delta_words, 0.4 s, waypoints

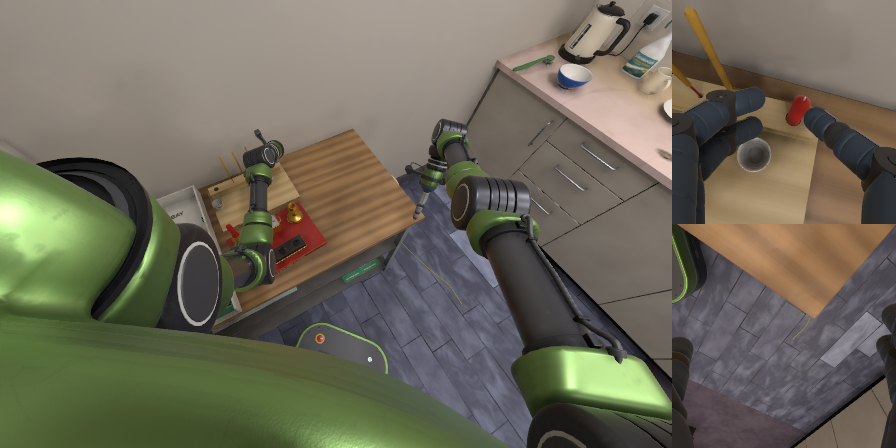R 296 742 496, 0 100 0, 35 0 94, 126, tips 0 -75 146, 12 74 147, -12 74 147. L -280 758 713, -44 70 56, 78 -2 63, 27, tips 0 23 146, 12 -21 146, -12 -22 147. Base. Camera 911, 0 88 47, 100 0 0

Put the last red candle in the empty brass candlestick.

R right 0 L left 1 down 16 away 34 tipaway 3 cw 4 tipleft 4 open 1t500500500i500500500m500500500 B500500500
